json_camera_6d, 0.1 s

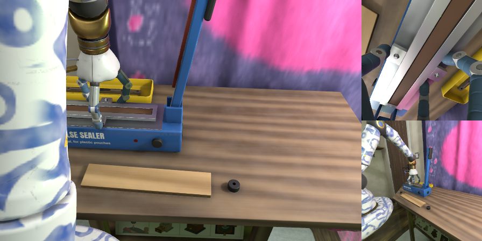R -177 -31 708, -4 76 65, 3 -65 76, 76, tips 0 -58 146, 32 24 146, -31 24 145. Base. Camera 527, 3 -76 -65
{"arm": {"position": [-0.177, -0.031, 0.708], "rotation": [-0.999, -0.049, -0.005, 0.028, -0.650, 0.759], "gripper": 0.076, "thumb": [0.000, -0.058, 0.146], "index": [0.032, 0.024, 0.146], "middle": [-0.031, 0.024, 0.145]}, "base": [0.000, 0.000, 0.000]}

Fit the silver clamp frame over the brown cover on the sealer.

{"arm": {"position": [-0.177, -0.031, 0.708], "rotation": [-0.999, -0.050, -0.007, 0.027, -0.649, 0.761], "gripper": 0.076, "thumb": [0.000, -0.059, 0.146], "index": [0.033, 0.024, 0.147], "middle": [-0.032, 0.024, 0.146]}, "base": [0.000, 0.000, 0.000]}
